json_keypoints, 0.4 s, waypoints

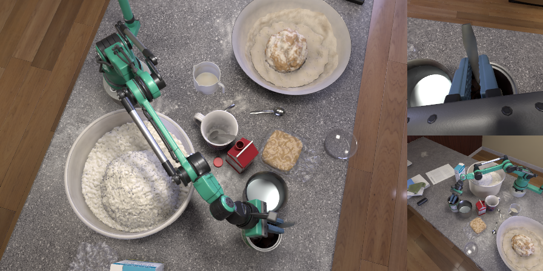R 499 -305 145, 77 2 -64, 21 -95 21, 10. Camera 341 -372 959, -8 28 -96, 96 27 0
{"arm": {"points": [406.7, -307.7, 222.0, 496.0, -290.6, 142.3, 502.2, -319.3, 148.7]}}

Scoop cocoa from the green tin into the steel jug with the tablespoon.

{"arm": {"points": [412.3, -298.8, 238.9, 497.2, -282.2, 155.2, 504.5, -300.2, 161.4]}}
